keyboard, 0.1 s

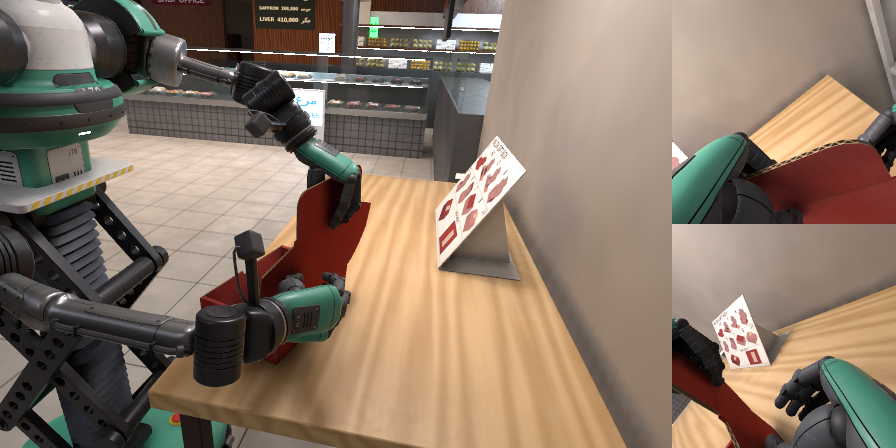R -23 322 539, -10 22 97, 99 11 8, 27, tips 15 27 123, 21 69 125, 4 69 125, -13 69 122, -27 71 109. L 9 260 622, 5 100 0, -98 5 20, 1, tips 15 -29 125, 20 -43 122, 5 -47 123, -13 -51 122, -26 -55 111. Base. Camera 487, 2 39 92, 100 -4 0

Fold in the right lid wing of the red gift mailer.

R> a3 s14 z40 thumb 0 -2 -1 L> x1 index 0 2 -1 middle 0 -1 0
